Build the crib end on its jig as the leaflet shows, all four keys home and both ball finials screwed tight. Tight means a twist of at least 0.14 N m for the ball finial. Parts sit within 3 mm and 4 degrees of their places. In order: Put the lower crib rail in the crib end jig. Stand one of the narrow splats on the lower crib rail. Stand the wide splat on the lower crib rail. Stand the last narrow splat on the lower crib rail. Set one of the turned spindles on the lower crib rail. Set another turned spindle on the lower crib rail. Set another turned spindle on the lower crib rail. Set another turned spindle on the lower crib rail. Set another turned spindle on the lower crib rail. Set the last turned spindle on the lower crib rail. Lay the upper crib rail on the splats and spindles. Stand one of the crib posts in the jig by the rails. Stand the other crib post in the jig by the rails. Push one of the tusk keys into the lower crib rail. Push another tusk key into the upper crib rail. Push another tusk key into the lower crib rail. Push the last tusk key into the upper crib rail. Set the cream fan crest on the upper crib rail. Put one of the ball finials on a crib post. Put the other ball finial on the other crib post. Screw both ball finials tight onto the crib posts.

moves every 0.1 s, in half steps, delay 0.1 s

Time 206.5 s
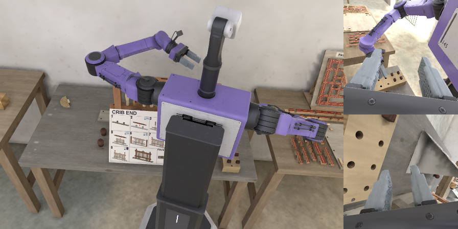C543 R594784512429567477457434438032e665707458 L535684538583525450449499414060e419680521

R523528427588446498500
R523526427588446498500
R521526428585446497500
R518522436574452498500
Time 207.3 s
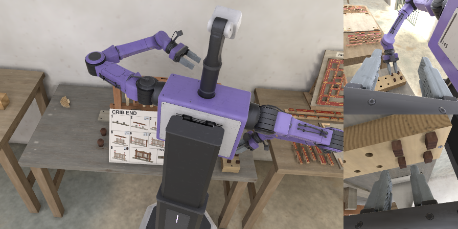C543 R599790494436577501497499400032e668697437 L535684537583525450449499414060e419680521

hold
hold
R500500500
R498502501
R485516501
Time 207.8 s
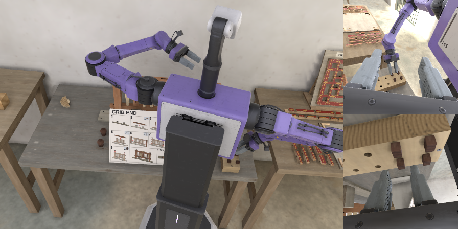C543 R599791494436577501498500400032e668696436 L535684538583525450449499414060e419680521

R471532499
R462544498
R462544500e492542520
R473532500
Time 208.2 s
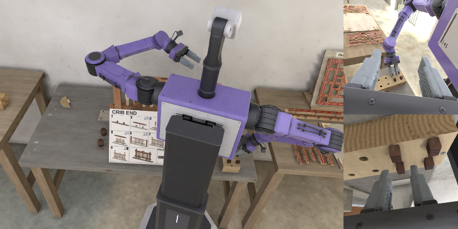C543 R595795494436577501498500400032e668700439 L535684538583525450449499414060e419680521

hold
R494506501500502500500
hold
hold
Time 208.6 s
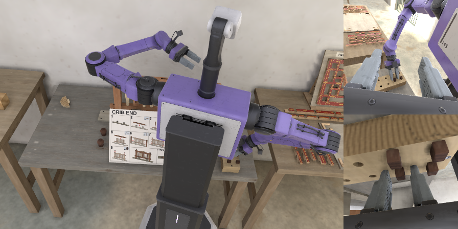C543 R593798494436577502497500400032e667704440 L535684538583525450449499414060e419680521

R500500500500500500468
hold
hold
hold
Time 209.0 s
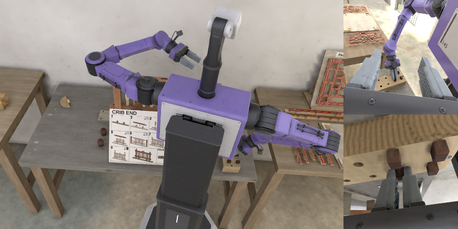C543 R593798494436577502497500400013e667704440 L535684538583525450449499414060e419680521

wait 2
R500478500
R500452500
R500420500
R498400505501500502500
R493394528504500503500
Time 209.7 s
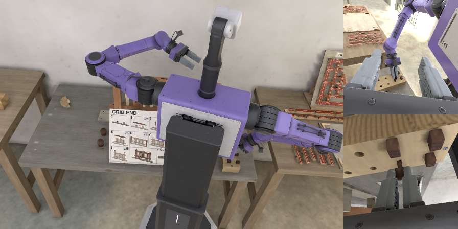C543 R593791494436577502497500400013e668698437 L535684538583525450449499414060e419680521

R487400562507500501500
R480416603512500501500
R475432632512500501500e495538569
R472446653513500500500e490550591
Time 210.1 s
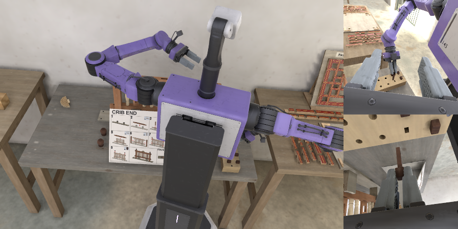C543 R591777501436577504497503400013e669695438 L535684537583525450449499414060e419680521

R469454661513500500500e481558604
R469458666513500500500
R469458666513502500500
R467462667513502498500
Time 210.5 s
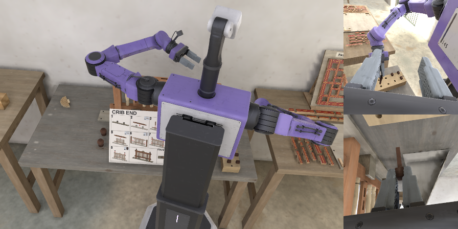C543 R587770525436576509498509400013e667704453 L535684538583525450449499414060e419680521

R463468664513502498500e452530618
R456486650514502498500e443532612
R449504629515502499500e439534596
R449522587e449532569
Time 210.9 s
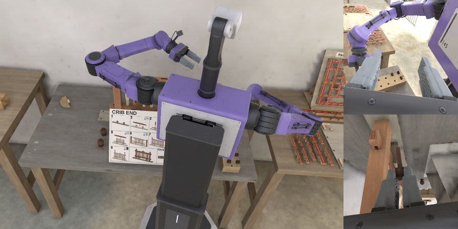C543 R580765553436575514498516401013e657710476 L535684538583525450449499414060e419680521

R457532549
R474528519
hold
R496508500502500499500
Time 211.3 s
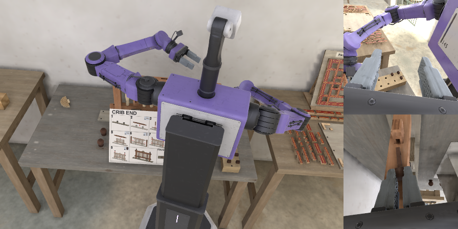C543 R574768562436575517497520402013e653713481 L535684538583525450449499414060e419680521

hold
hold
hold
R500506500
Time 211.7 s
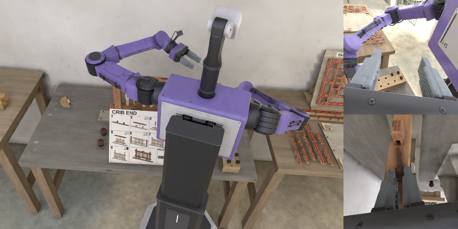C543 R574769562436575518497521402013e653714481 L535684538583525450449499414060e419680521

R499514503501500502500
R499518503
R499518503
R501514502
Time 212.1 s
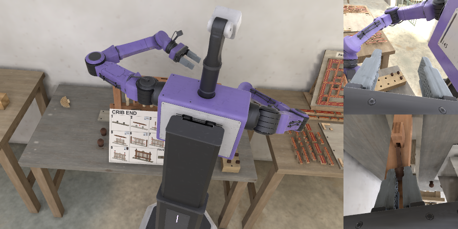C543 R574771562436574518497521402013e652715482 L535684538583525450449499414060e419680521

R502510499
R501506497
R501502493500498500500
R500502491
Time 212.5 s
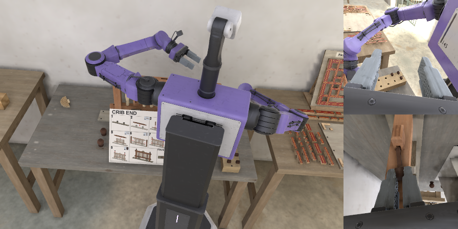C543 R574772562435574518497521402013e652715481 L535684538583525450449499414060e419680521

R501504488
R500502491497500499500
R500504491494500501500
R499504494489500501500
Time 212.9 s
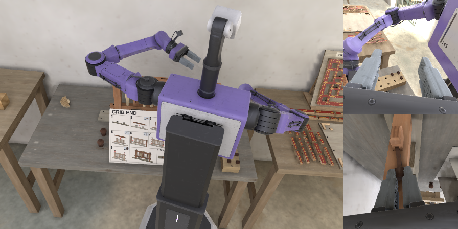C543 R574773561435574518497521402013e652715481 L535684538583525450449499414060e419680521

R499504498487498500500
R499504503484498499500
R498506505484498499500
R499506507484500499500
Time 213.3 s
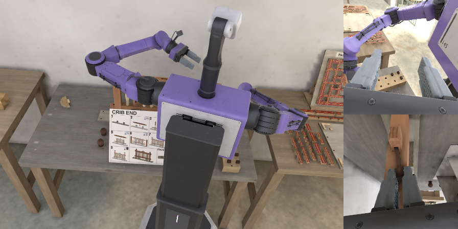C543 R574773562435575513497515401013e651714483 L535684538583525450449499414060e419680521

R499504507485500501500
R500502509483500502500
R500502509485500501500
R501502511485500501500
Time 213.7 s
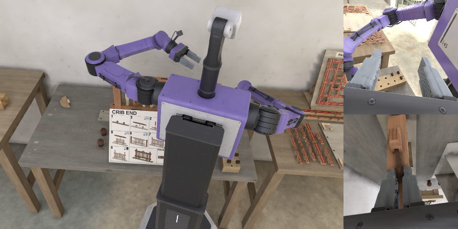C543 R574774563435576507497506400013e648714487 L535684538583525450449499414060e419680521

R501502511487500500500
Re485504514
R500500504
hold
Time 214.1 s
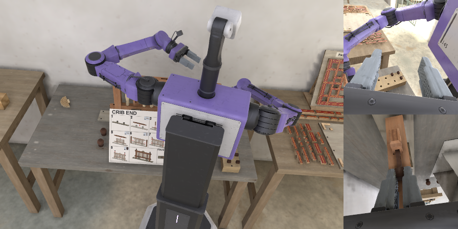C543 R574774564435576502498500400013e646714489 L535684538583525450449499414060e419680521

hold
hold
R499510503
R499520503
R499530503
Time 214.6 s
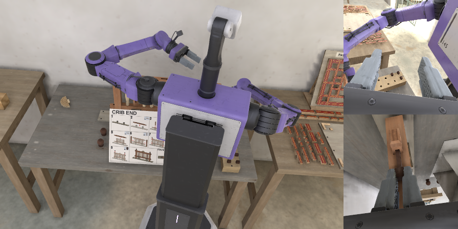C543 R574774564435576502498500400013e646714490 L535684538583525450449499414060e419680521

R498534501
R498536501
R497536499
R499534498
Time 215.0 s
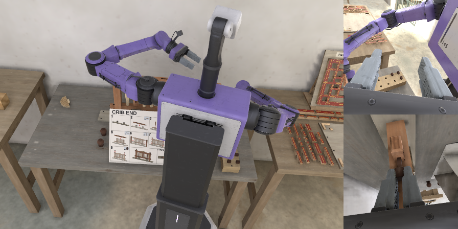C543 R574779565435576502498500400013e644716490 L535684538583525450449499414060e419680521

R499530498
hold
R498512501
hold
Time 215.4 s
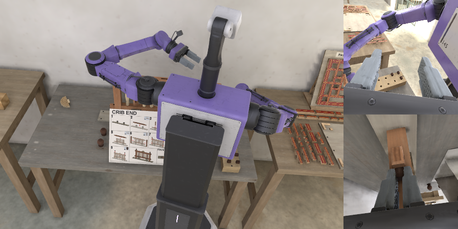C543 R573783564435576502497501400013e643718490 L535684538583525450449499414060e419680521

hold
hold
R501502502
hold
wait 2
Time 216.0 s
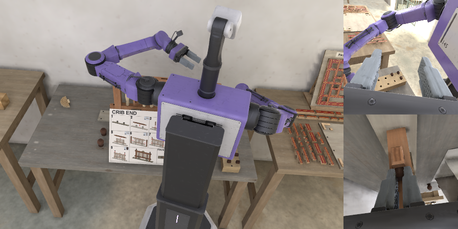C543 R573783564435576502498500400013e643718490 L535684537583525450449499414060e419680521

R500500500
hold
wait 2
R500500500500500500515
R500502500
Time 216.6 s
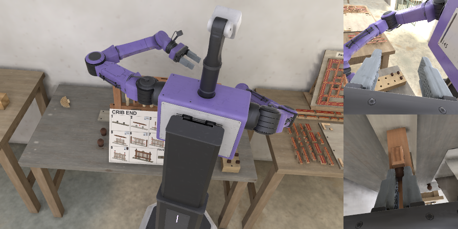C543 R573783564435576502497501400013e643718490 L535684538583525450449499414060e419680521

R500504500
hold
hold
R500502500
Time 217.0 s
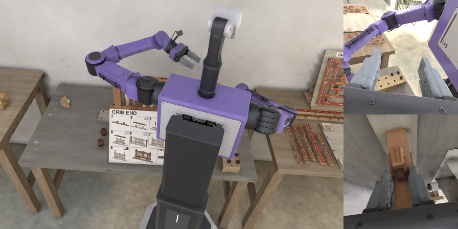C543 R573784565435576502497501400028e643718490 L535684538583525450449499414060e419680521

hold
R508490498
R521474499
R542452495
R562434490
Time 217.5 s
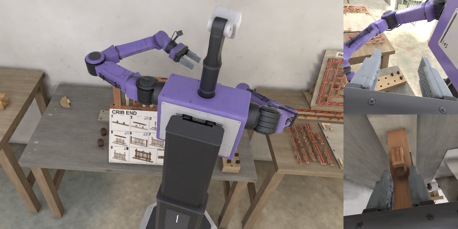C543 R576781564435576502497501400028e645716489 L535684538583525450449499414060e419680521

R581422474e559462456
R594416455e570456438
R603414437e575454420
R609416426e574448409
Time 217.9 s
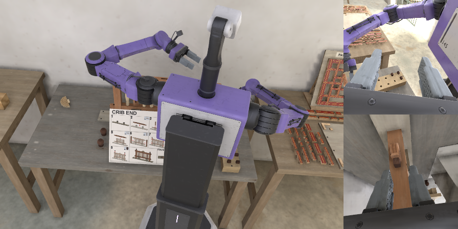C543 R587770560435576503497501400028e652711484 L535684538583524450449499414060e419680521

R609420421e566448406
R602426422e555450407
R586438434
R566454448
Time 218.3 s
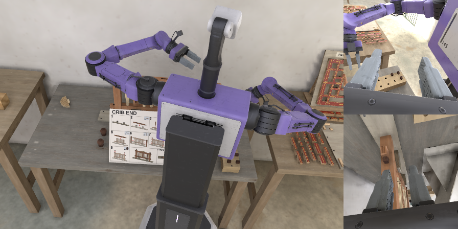C543 R606757548435576503497501400028e665702466 L535684538583525450449499414060e419680521

R542470467
hold
hold
hold
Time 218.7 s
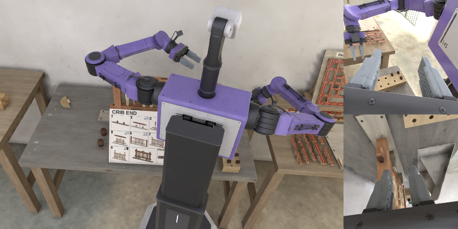C543 R611753543435576502497501400028e667699462 L535684538583525450449499414060e419680521

hold
B501500501
B508500509
B516500519
B517500521
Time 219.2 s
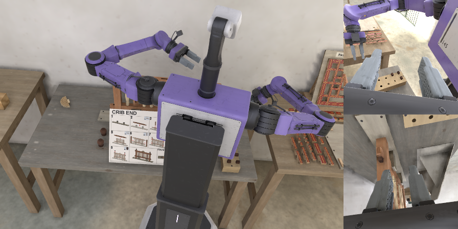C543 R610753544435576502498501400028e667699464 L535683538583525451449500414060e419680521

B510500511
R500500500 B503500493
B500500475
R503494488 B499500458
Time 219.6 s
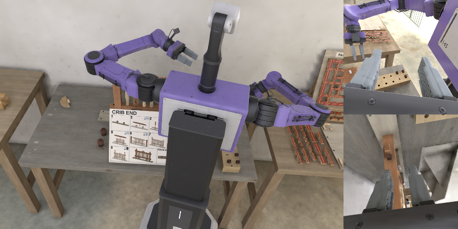C543 R609754552435576500501500400028e668699470 L534684544585524452451499413060e419680525

B499500445
L505502506 B500500435
R504502503 B501500429
B501500427
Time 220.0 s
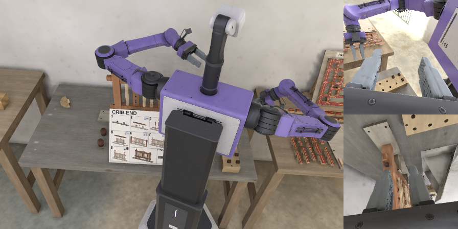C543 R625753538436576511484500401028e669699445 L549684542576525439437499422060e434680544

L501498494 B500500430
B500500437
B500500447
R497500503 B500500460
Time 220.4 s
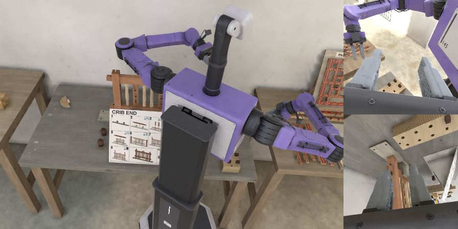C543 R640753518439576523465501406028e665699420 L567684537562525426423499436060e454680562

B500500477
R497500503 L497500503 B499500489
R497500503 L496500502 B495500487
B489500472
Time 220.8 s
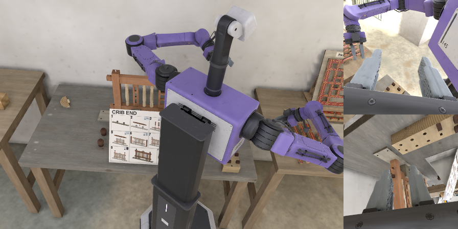C543 R644753511441576527459501409028e664699414 L573684535557525422419499441060e459680565

R500498497 B483501455
B478501442
R500498493 L502498491 B475501433
R498498496 B473502430
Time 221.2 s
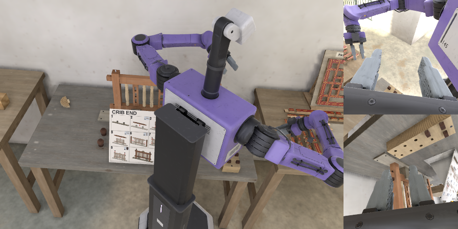C543 R646753490445576535447500415028e650699387 L578684524546525415412499452060e472680569

B473502429
B476501437
B480501448
B485501461
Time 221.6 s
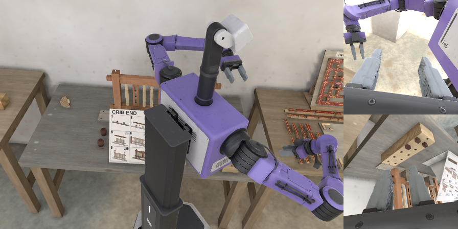C543 R643753460453576545431501427028e628699360 L584684506528525407404499471060e488680572

B491500477
L501500504
R502502507
hold
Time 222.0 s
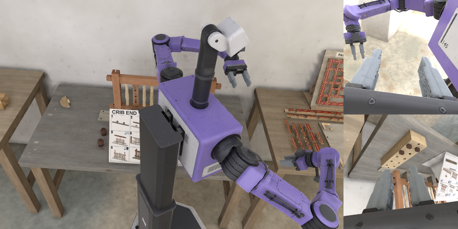C543 R642753451456576548427501432028e623699354 L585684501523525406403499476060e491680572

L499500502
hold
R499498497
hold
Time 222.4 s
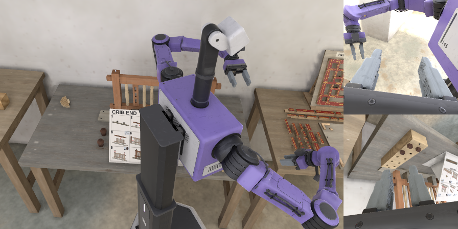C543 R642753452456576547427501431028e623699355 L585684501523525406403499476060e491680572

hold
L507526498507494509472
R500500500 L515554494515486518500
L527596490527476533500
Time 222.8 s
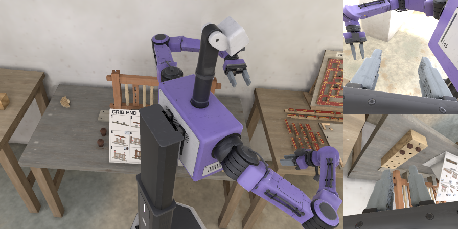C543 R642753452456576547427500431028e623699355 L585684501523525406403499475051e491680572

L536626489535468544500
L540648489542462551500
L540656489545458554500
L539658490545456554500
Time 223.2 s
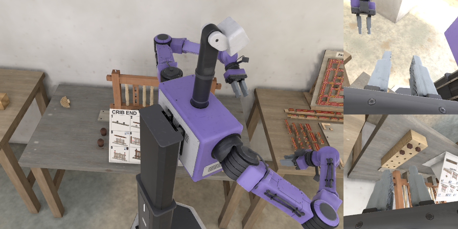C543 R642753452456576548427501431028e623699355 L589702499529545415409484461032e494680573

L537658490547456554500
L537658490547458554500
L537656492547458552500e632484487
L534656493547458552500e641486477
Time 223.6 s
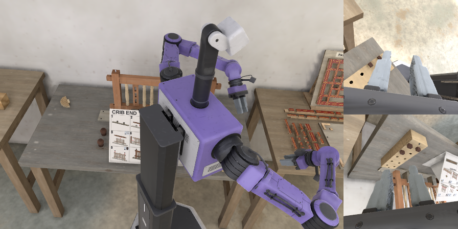C543 R642753452456576547427501431028e623699355 L596729497527574439430471434032e512678573

L534656493549456553500e655490461
L532654492549456555500
L530654492549458555500
L530650492549458555500
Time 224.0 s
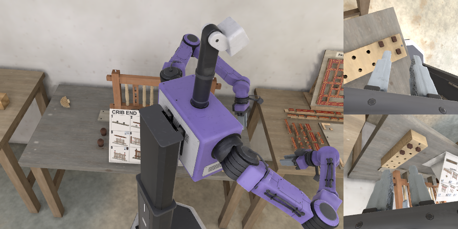C543 R642753452456576547427501431028e623699355 L601751496515591461452472417032e530677569

L529650491547458552500
L527646490547458552500
L525636490544460549500
L518610489537468540500
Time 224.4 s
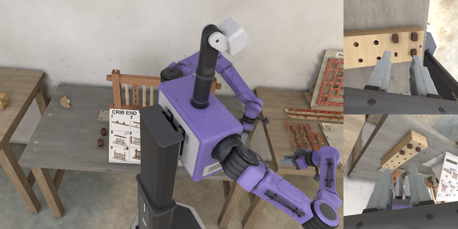C543 R642753452456576547427501431028e623699355 L605774495492599485479484403032e555681554

L514580490527476531500
L507548492517486519500
hold
hold
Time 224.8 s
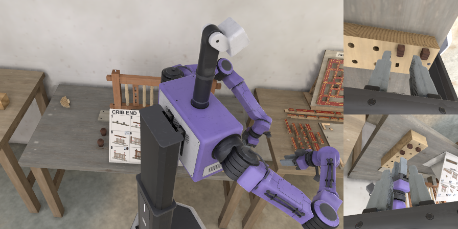C543 R642753452456576548427501431028e623699355 L608790494473596500497499400032e568691537

hold
hold
hold
L496522501
L489542500
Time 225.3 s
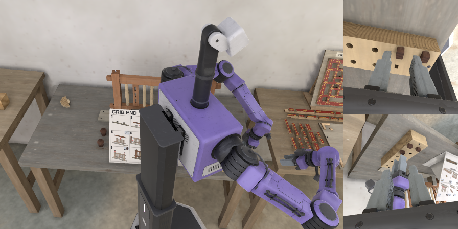C543 R642753452456576548427501431028e623699355 L608790494472596501497500400032e568692536

L484556503
L485554501
L489540500
hold
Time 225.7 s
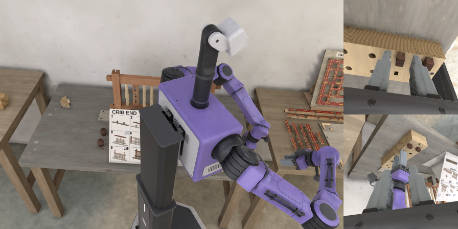C543 R642753452456576548427501431028e623699355 L606798494472596501497500400032e568697535

L497508501501500498500
hold
hold
L500500500500500500468
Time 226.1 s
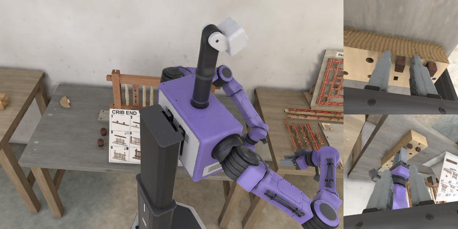C543 R642753452456576548427501431028e623699355 L606800494473596501497500400032e567697535

hold
hold
hold
hold
hold
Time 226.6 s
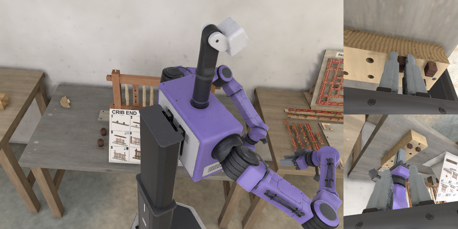C543 R642753452456576548427501431028e623699355 L606800494473596501497500400013e567697535

L500476500
L500450500
L500416500
L497392503
L493374514502500501500
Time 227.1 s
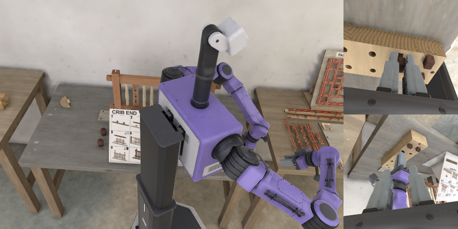C543 R642753452456576548427501431028e623699355 L606794494473596501497500400013e567693537

L487362531506500502500
L478358558508500501500
L470358581510500501500
L463364599510500501500
